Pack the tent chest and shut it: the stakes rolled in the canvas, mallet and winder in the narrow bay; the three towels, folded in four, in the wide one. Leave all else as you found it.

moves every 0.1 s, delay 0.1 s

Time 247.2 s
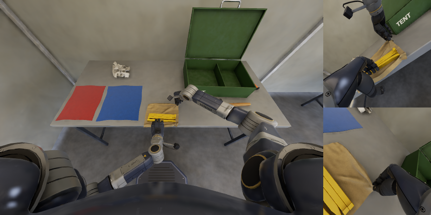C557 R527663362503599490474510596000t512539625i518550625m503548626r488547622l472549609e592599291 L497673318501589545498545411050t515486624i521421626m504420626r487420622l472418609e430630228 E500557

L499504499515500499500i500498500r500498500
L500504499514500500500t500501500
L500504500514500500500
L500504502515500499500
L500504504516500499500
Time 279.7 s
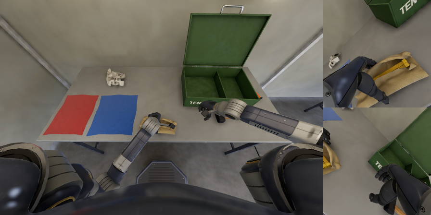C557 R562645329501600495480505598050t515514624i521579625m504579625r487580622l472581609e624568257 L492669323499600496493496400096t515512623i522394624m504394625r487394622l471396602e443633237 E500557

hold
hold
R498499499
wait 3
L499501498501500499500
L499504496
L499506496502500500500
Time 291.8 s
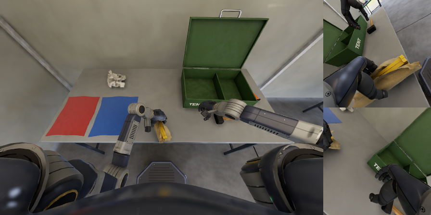C557 R562645329501600495480505598050t515514624i521579625m504579625r487580622l472581609e624568257 L495666323497600500403497475054t517500624i521430626m503430626r487432622l473435610e451632248 E500557

L499499500500515501500
L500498500500515501500
L500498499500514500500
L499499499500514500500
L499499499500515501500
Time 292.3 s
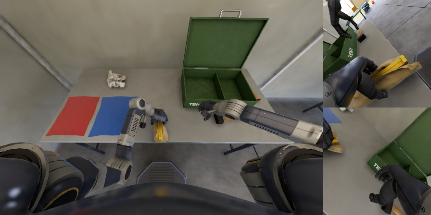C557 R562645329501600495480505598050t515514624i521579625m504579625r487580622l472581609e624568257 L495666323496600501400496502054t517500624i521431626m503430626r487432622l473435610e454631255 E500557

L499499498500515501500
L499499498500515500500r501503499
L499499498500515500500
L499499497500515501500
L499499496500514501500
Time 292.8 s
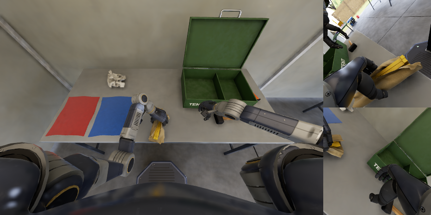C557 R562645329501600495480505598050t515514624i521579625m504579625r487580622l472581609e624568257 L495666322496600502404495528054t517500624i521431626m503430626r488431622l473435610e456630260 E500557

L499499497500514500500r500503499
L498499497500515500500
L498500497500515501500
L499500498500515501500
L498500497500515500500r500503499
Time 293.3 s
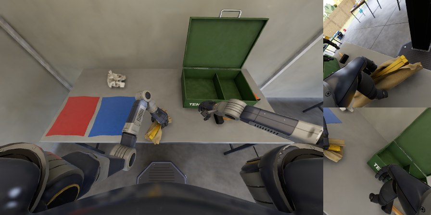C557 R562645329501600495480505598050t515514624i521579625m504579625r487580622l472581609e624568257 L494666321495600503416494554054t517500624i521431626m503430626r488431622l473435610e457628265 E500557

L498499498501515500500
L498500498501515501500
L498500498500514501500
L498500497500514500500r500502499
L498500497501515500500
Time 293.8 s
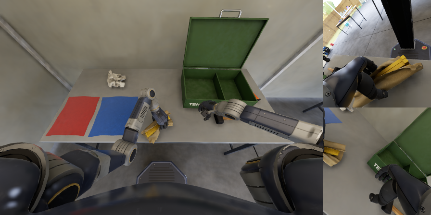C557 R562645329501600495480505598050t515514624i521579625m504579625r487580622l472581609e624568257 L494666320496600505436493577054t517500624i521431626m503430626r487431621l473435610e458626271 E500557

L498501498501516500500
L497501498500516500500
L497501499500516501500r500502500e496496511
L498501499501518501500e488495514
L497501498501518500500e485494515
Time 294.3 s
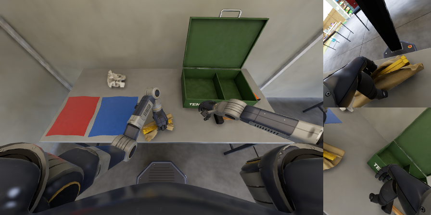C557 R562645329501600495480505598050t515514624i521579625m504579625r487580622l472581609e624568257 L493667320497600508464492593054t517500624i521431626m503430626r487430622l473435610e455624276 E500557

L496502498501518500500m501508497e487493514
L497503498500516500500e491494512
L498503499500514500500
L498503499500510500500
L498504499500507500500
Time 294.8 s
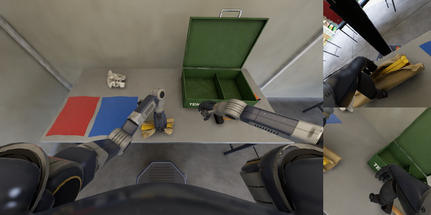C557 R562645329501600495480505598050t515514624i521579625m504579625r487580622l472581609e624568257 L492669320499600509489491599054t517500624i521431626m504430626r487430622l473435610e451622281 E500557

L498508501499504500500
L499511504498502499500
L499511505498501499500
L499509505498501500500
L500507504498501500500
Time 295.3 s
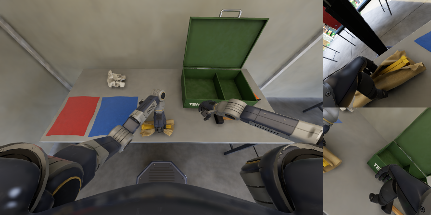C557 R562645329501600495480505598050t515514624i521579625m504579625r487580622l472581609e624568257 L492675322500600505495495600054t517500624i521431626m504430626r487430622l473435610e453619284 E500557

L500505503
L499503502499500500500
L499502501r500503499
hold
hold
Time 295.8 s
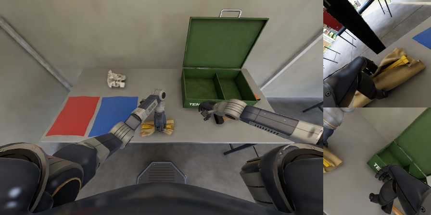C557 R562645329501600495480505598050t515514624i521579625m504579625r487580622l472581609e624568257 L492677323500600503496497600054t517500624i521431626m504430626r487430621l473435610e454618286 E500557

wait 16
L499501499r500502500
Lt499480500i500506499m500502499r500498500l499494501
Lt498487500i500492500m500491500r500489500l499484501
Lt498493500i500484500m500484500r500484500l499480500
Lt498495500i500484499m500485499r500485500l500485499
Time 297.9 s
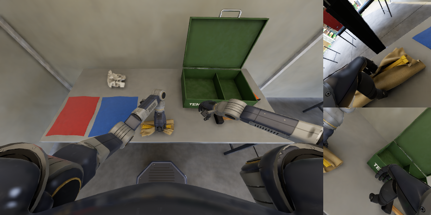C557 R562645329501600495480505598050t515514624i521579625m504579625r487580622l472581609e624568257 L492677323500600503496497600056t516496624i521425626m504424626r487424622l472425611e454618286 E500557

Li500487499m500489499r500492500l502493499
Li500495499m500497499l501495499
Li499500500
Lt500503500i500498500m500498500r500496500l500494498
Lt500505500m500497501r500495500
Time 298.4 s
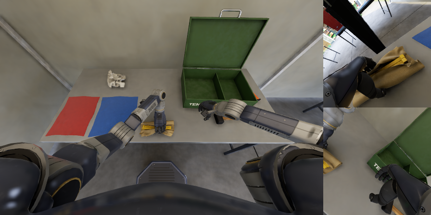C557 R562645329501600495480505598050t515514624i521579625m504579625r487580622l472581609e624568257 L492677323500600503496497600067t515494624i521412625m504412625r487413622l473411609e454618286 E500557

hold
Lt500502500
Lt500504500i500496500m500496500r500496500l499495498
hold
L499500498
hold
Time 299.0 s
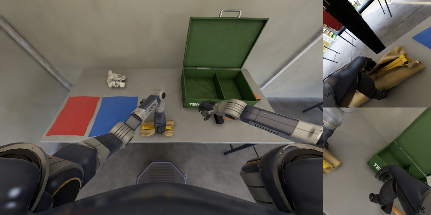C557 R562645329501600495480505598050t515514624i521579625m504579625r487580622l472581609e624568257 L492677323500600503496497600080t515501624i521406625m504406626r487405622l473406608e454618286 E500557

Lt500503500i500497500m500497500r500497500l500496498
Ll500496498
L499499498
hold
Lt500502500i500498500m500497500r500497500l499495498
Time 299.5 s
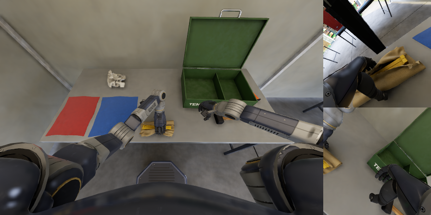C557 R562645329501600495480505598050t515514624i521579625m504579625r487580622l472581609e624568257 L492677323500600503496497600087t515504624i521402625m504403626r487402622l473405607e454618286 E500557

hold
L499500498t500503500i500497500m500496500r500497500l499495497
hold
L499500498t500502500i500497500m500497500r501498500l500497499
L499499498
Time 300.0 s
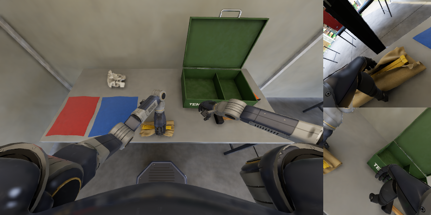C557 R562645329501600495480505598050t515514624i521579625m504579625r487580622l472581609e624568257 L492678322500600503496497600095t515508624i521398625m504398626r487398622l472401605e454618285 E500557

L499499497t500502500r500498500
hold
L499499498i500499500m500499500r500498500l500499499
L500494498501498500500
L500488498502497500500l500499500
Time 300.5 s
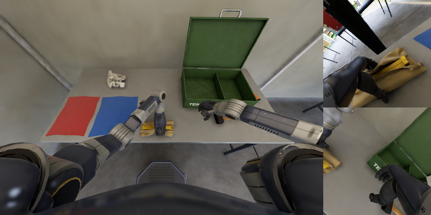C557 R562645329501600495480505598050t515514624i521579625m504579625r487580622l472581609e624568257 L492677322500600503495497600096t515510623i521396625m504397626r487396622l472398603e454619285 E500557

L499482498503496500500l500499500
L499477497503495500500e492503496
L499477497503494500500e489501500
L499481498503495500500e488498503
L499490499e492498504
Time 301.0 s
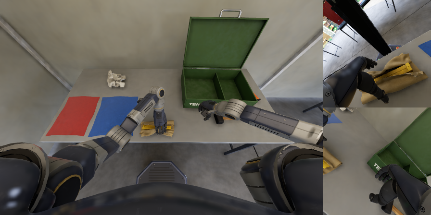C557 R562645329501600495480505598050t515514624i521579625m504579625r487580622l472581609e624568257 L492666321499600510486490598096t515510623i521396625m504396626r488395622l472397603e449620283 E500557

hold
L499499499500500500500
L499499499
L499499499500499500500i500501500r500501500l500501500
L499498499500496500500
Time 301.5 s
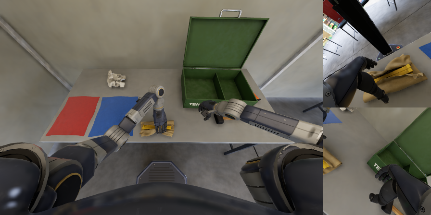C557 R562645329501600495480505598050t515514624i521579625m504579625r487580622l472581609e624567257 L492665321499600510484490598096t515510623i521397625m504396626r488395622l472397603e448620284 E500557

L499496499500493500500t500498501i500501500m500502500r500503500l500501501
L498494499501489500500t500493502m500501500
L498493499501486500500t500496501i500497499m500502500l500501501
L498493498500485500500i500496499m501500500r500502500l500502501
L499492498500484500500t500494501i500499500m500502500r500504500l500503502
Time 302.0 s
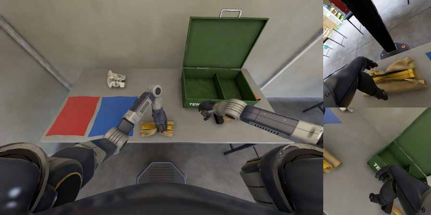C557 R562645329501600495480505598050t515514624i521579625m504579625r487580622l472581609e624567257 L491662321497599510467489594089t515504625i521402627m504398626r488398622l472399604e447621281 E500557

L499492498500483500500t500499500i500499499m500504500
L498493498500482500500t500498499i500500499r500504500
L498494498500482500500m500504500r500503500l500503501
L498495499500482499500t500499499i500501498m500504499r500504500l500503501
L499496499500483499500t500498500i500502499m500504500
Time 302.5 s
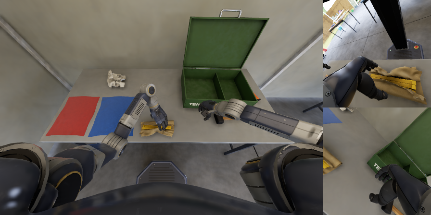C557 R562645329501600495480505598050t515514624i521579625m504579625r487580622l472581609e624567257 L491659321494599508438489578083t515502624i521404627m504403626r488404622l472405607e446624277 E500557

L499497498500484500500t500497501i500497499m501500500r500501500l500498499
L499498498500484500500t500488500i500498500m500502500r500501500l499498499
L499498497500483500500t500496500i500502499m500505500r500503500l499499500
L500498497500483499500i500508499m500505500
L499498497500484499500t500499500i500501500m500502500r500504500l499500500
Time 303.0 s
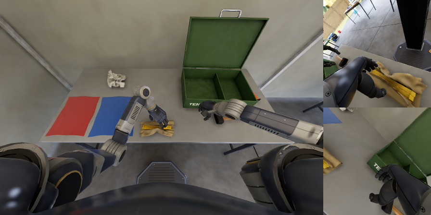C557 R562645329501600495480505598050t515514624i521579625m504579625r487580622l472581609e624567257 L491657320492600506416490554072t515494625i521406626m504408625r488408622l473409608e445627270 E500557

L499498497500484499500t501489500i500502501m500504500l500501500
L499498497500483499500t500501500i500501500m499500500r500503500l500502501
L499499497500483499500t500498500i500505500m500501500
L499499496500484499500t500504500i500498499m500503500r500503500l500502501
L499499496500484499500i500502500
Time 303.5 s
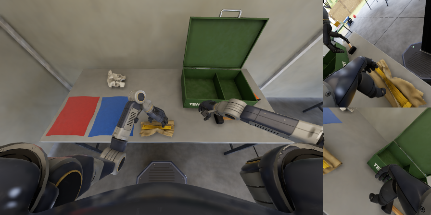C557 R562645329501600495480505598050t515514624i521579625m504579625r487580622l472581609e624567257 L491657318492600503403492522066t515492625i521410626m504411625r488412622l472410609e445630261 E500557

L499499496500483499500t500499500m500504500r500503500l500503500
L499499496500483499500
L499499496500483499500t500498500i500503500m500503500r500503500l500502500
L500500496500484500500
L500500496500484500500t500497500i500502500m500503500r500503500l500502500
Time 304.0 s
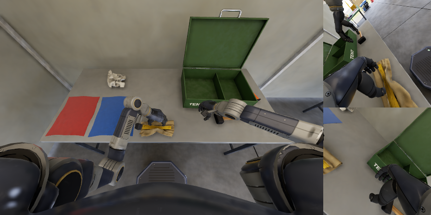C557 R562645329501600495480505598050t515514624i521579625m504579625r487580622l472581609e624567257 L491656317493600500401493490061t515491625i521413626m504416625r488416622l472414609e445632251 E500557

L499500496500483500500i500503500
L499500496500483500500t500497500m500503500r500502500l500503500
L499500495500483500500i500503500
L499500495500484499500t500497500i500503500m500503500r500503500l500502500
L499500495501484499500i500504500
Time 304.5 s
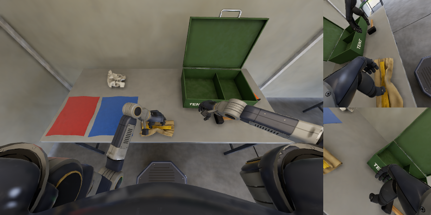C557 R562645329501600495480505598050t515514624i521579625m504579625r487580622l472581609e624567257 L491657315494600497409494460054t515487625i521417626m504420625r488419622l472417609e445633242 E500557

L499500495501483500500t500497500m500503500r500503500l500502500
L499500495500483500500i500504500m500502500
L499500496500484500500t500496499i500502499r499502500l500503500
R499499499 L499501496500484500500t500498500i500503500m500501500
L500501495500484500500t500495499i500503499m500502499r500502500
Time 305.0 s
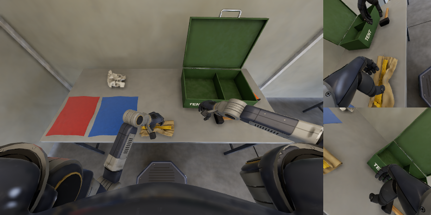C557 R562645329501600495480505598050t515514624i521579625m504579625r487580622l472581609e624567257 L491657313495600496426494433045t515483624i521422625m504422625r487422622l472421609e444632234 E500557

L499501495500484500500t500499500i500503500m500502500
L499501496500483500500t500495500m500502500r500502500l500502500
L499501496500483500500t500501500
L499501496500482500500t500495500i500503500m500501500r500502500
L499502495500482500500t500501500i500502500m500501500
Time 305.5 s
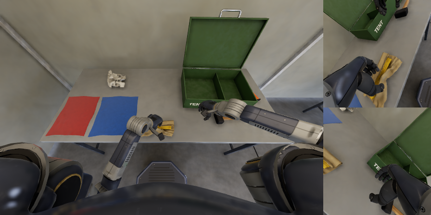C557 R562645329501600495480505598050t515514624i521579625m504579625r487580622l472581609e624567257 L491658311497600494451493413039t515480624i521425625m504425625r487425622l472423609e443632229 E500557

L499502495500482500500i501500500m499500500r500502500l500502500
L499502496500482500500t500501500i500501500m500502500
L499502496500483500500i500499500m501500500
L499502496500485500500t500495500i500503500m500501500
L499502496500487500500t500501500i500499500r500501500
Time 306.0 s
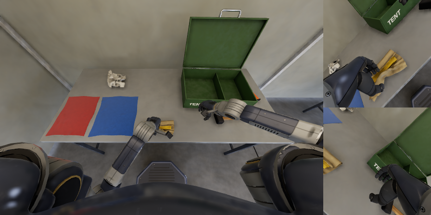C557 R562645329501600495480505598050t515514624i521579625m504579625r487580622l472581609e624567257 L491659309499600493482493402037t515479624i521427625m504426625r487426622l472425609e441631227 E500557

L499502497500489500500t500495500i500503500m500502500
L499501498500492500500t500502500i500501500
L499500499500496500500t500501500i500501500m500501500
L499500499
hold
